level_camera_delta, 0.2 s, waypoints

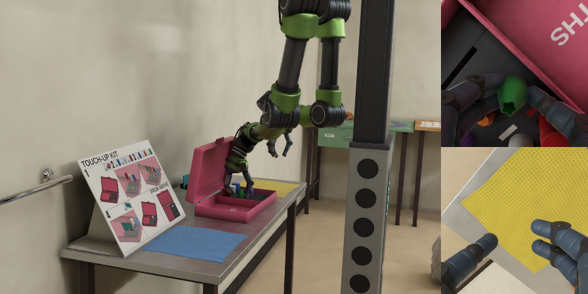R 265 417 2277, 0 100 0, -87 0 -49, 33, tips 0 -26 146, 12 25 147, -12 25 147. L 86 526 1975, 15 98 -10, -96 12 -25, 19, tips 0 19 145, 12 -18 146, -12 -17 146. Base. Camera 1418, 0 17 99, 100 -2 0

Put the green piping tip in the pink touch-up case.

R500500500500500500515t500492500i500508500m500508500 L500501501500500500502t500502500i500498500m500498500 B500500500
